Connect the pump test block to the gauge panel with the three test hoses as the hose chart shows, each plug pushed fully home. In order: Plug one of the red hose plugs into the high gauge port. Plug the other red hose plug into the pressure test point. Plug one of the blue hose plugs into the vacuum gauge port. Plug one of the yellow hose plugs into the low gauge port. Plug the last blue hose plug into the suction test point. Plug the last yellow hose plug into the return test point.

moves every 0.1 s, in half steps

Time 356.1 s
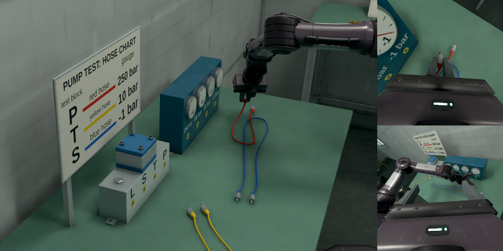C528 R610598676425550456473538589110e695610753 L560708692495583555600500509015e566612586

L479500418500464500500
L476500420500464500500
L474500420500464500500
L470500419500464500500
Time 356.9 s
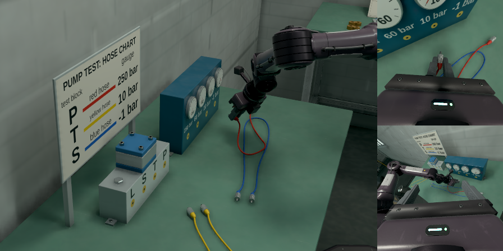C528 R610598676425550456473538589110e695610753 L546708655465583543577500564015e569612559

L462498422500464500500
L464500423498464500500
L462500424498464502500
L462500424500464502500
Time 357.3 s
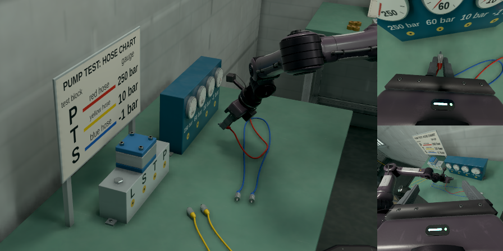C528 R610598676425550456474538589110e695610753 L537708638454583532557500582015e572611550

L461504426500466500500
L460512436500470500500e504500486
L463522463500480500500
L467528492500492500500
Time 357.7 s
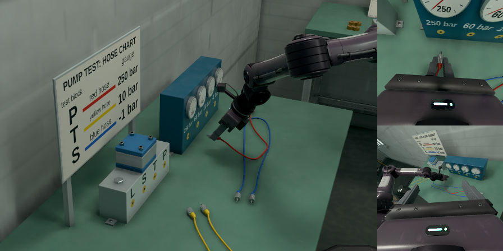C528 R610598676425550456474538589110e695610753 L529710626449583522539500592015e574612546

L475520505
L483508508500500502500
L487500508
L487498504
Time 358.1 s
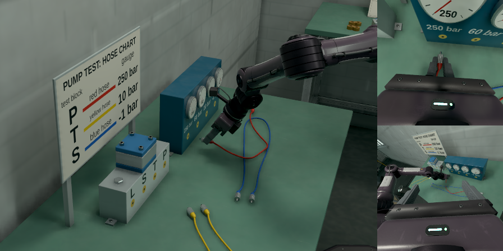C528 R610598676425550456474538589110e695610753 L523714627448583521537500593015e572614549

L492498503
hold
hold
hold
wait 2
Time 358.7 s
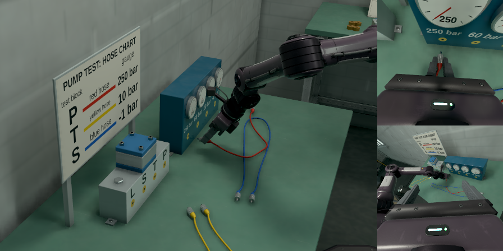C528 R610598676425550456474538589110e695610753 L521714627448583521537500593015e572614550

hold
L502496500
hold
L504498501
hold
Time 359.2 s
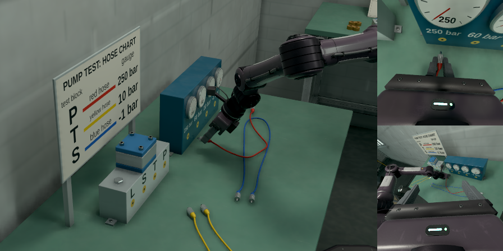C528 R610598676425550456474538589110e695610753 L522714628448583521537500593015e572614550

hold
L489498505
L478498511498498498500
L474498513
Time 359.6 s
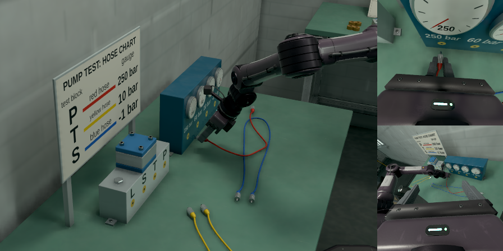C528 R610598676425550456474538589110e695610753 L518714629449584520536500593015e571614552

L476498511500500500500
L483498506
L489498505
L492498503
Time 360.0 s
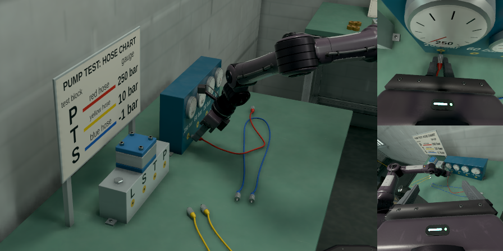C528 R610598676425550456474538589110e695610753 L515714631449583520537500593015e570614555

L490498503
L487498504
L483498506
L479498507
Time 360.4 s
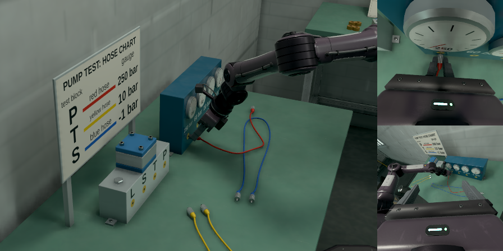C528 R611598676425550456473538589110e695610753 L513714631450584520537500593015e569615557

L475498509
L475496509
L475496509
hold
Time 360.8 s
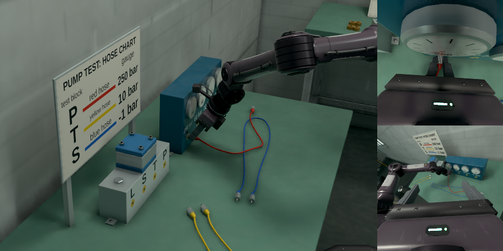C528 R610598676425550456473538589110e695610753 L512714632451585519537500593015e569615558

L483496504
L494496501
L504496497
L506494497
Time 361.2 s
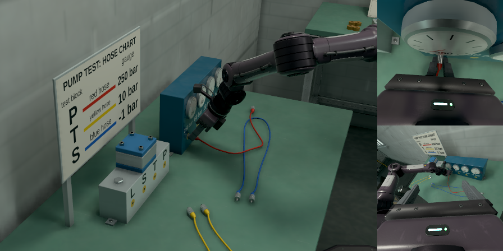C528 R609598676425550456474538589110e695610753 L512714632449584520537500593015e569615557

hold
hold
hold
L504496499
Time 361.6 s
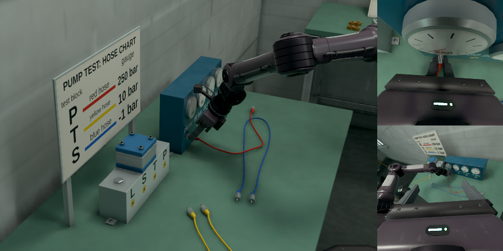C528 R610598676425550456474538589110e695610753 L512714632449583520537500593015e569615557

hold
hold
hold
L504496499500500500520
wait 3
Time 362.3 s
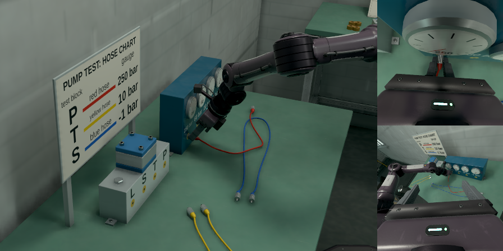C528 R610598676425550456474538589110e695610753 L512714632449584520537500593023e569615557

hold
hold
L502500498
hold
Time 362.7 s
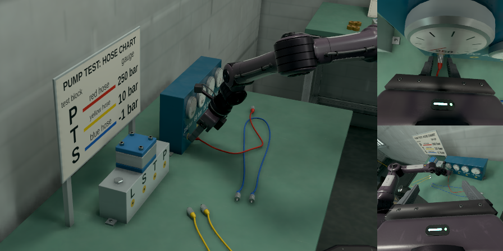C528 R610598676425550456474538589110e695610753 L512714632449583520536500593035e569615556

hold
hold
L515484494
L528468490
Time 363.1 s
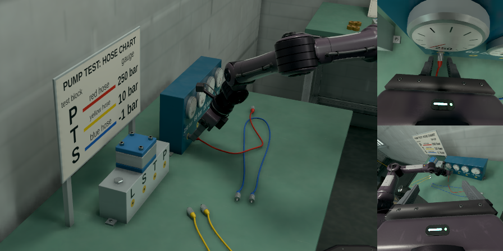C528 R610598676425550456474538589110e695610753 L514713631449584520537500593035e570614555

L543452494500504500500
L557446508500512500500
L564462537498528498500
L564486567495542495500
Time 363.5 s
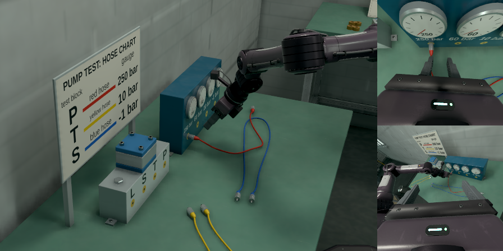C528 R610598675425550456473538589110e695610753 L527703636453584527550500586035e572611550

L561502585495548493500e480494546
L559508589495548493500e482492556
L559510587495550493500
L561510585495550495500
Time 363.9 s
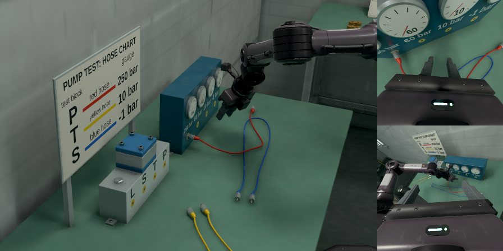C528 R610598676425550456474538589110e695610753 L539705655470588538579500562035e568609561

L561510585495550495500
L559510585495550495500
L557510584494550497500
L557510584494548497500e498498593
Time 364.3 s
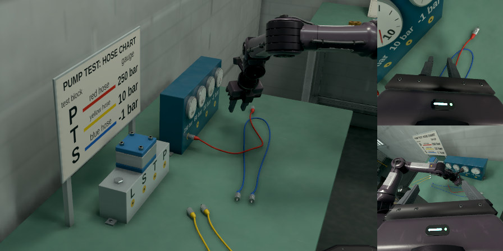C528 R610598676425550456474538589110e695610753 L552708675488590541596500527035e566610577

L558510582494548499500
L556508578494548499500
L552508567494542499500
L541506556494536499500
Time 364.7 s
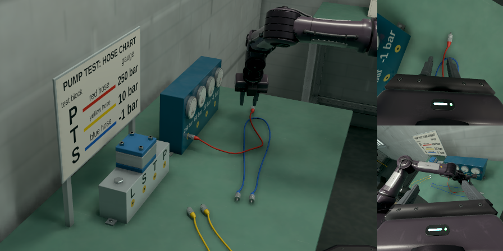C528 R610598676425550456474538589110e695610753 L564710691502592538600500494035e568610596

L531504538496526499500
L519502525498516502500
L509502509500508502500
hold
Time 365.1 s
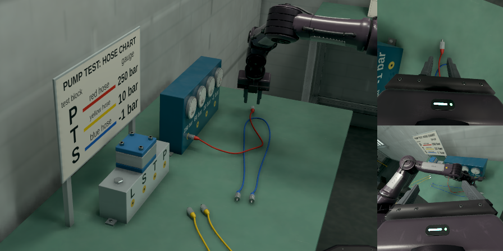C528 R610598676425550456474538589110e695610753 L567711697506593536598500482035e570610605

hold
hold
L502498498
hold
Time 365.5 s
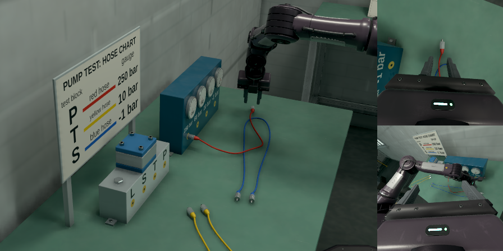C528 R610598676425550456474538589110e695610753 L567711696506593536598500483035e570610605

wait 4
L499498496
hold
hold
hold
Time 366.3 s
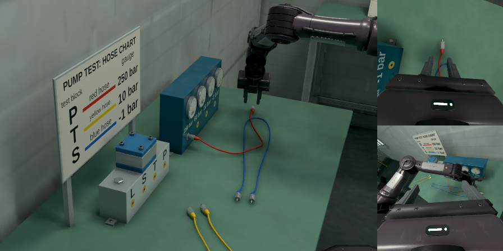C528 R610598676425550456474538589110e695610753 L567711696506593536598500483035e570610605

L505512511500496500492
L511526526500494498500
L513540536500494498500
L511546538502492500500
